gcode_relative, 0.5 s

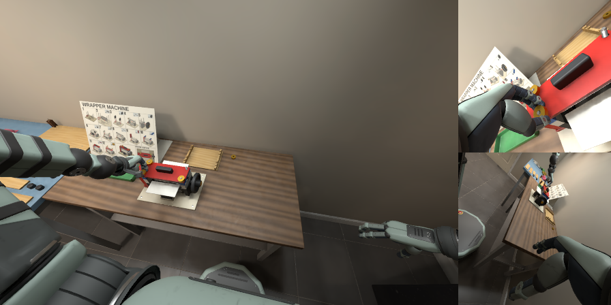R 300 -393 188, -1 0 -100, 42 91 0, 79, tips 13 -7 104, 20 85 106, 5 85 105, -9 34 55. L 421 434 152, 2 0 -100, -97 -25 -2, 17, tips 17 -22 104, 24 -50 106, 7 -53 106, -8 -36 47. Base. Camera 134 13 685, 65 12 -75, 18 -98 0

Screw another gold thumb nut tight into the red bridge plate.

T1 G91 G1 X0.0 Y0.0 Z0.0 A0.0 B0.0 C0.0 S79.3
T2 G91 G1 X-0.5 Y2.2 Z0.3 A-0.1 B-0.1 C-19.1 S1.5
T2 M100 (thumb) 1.5 0.5 0.8
